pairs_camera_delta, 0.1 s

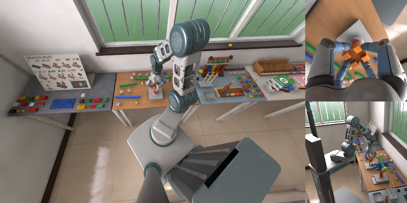R 27 -123 830, -1 48 88, -98 17 -11, 46, tips 0 -33 156, 32 0 156, 0 32 156, -33 0 156. Base. Head -36 61. Camera 1529, 0 -48 -88

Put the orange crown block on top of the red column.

position x=+1 y=+0 z=+0 rotation rx=-0.1 ry=+0.1 rz=+0.0 grip=-15 thumb thumb_x=+0 thumb_y=+14 thumb_z=-5 index index_x=-23 index_y=+0 index_z=-10 middle middle_x=+0 middle_y=-22 middle_z=-10 ring ring_x=+23 ring_y=+0 ring_z=-10 | base forward=+0 left=+0 turn_left=+0.0
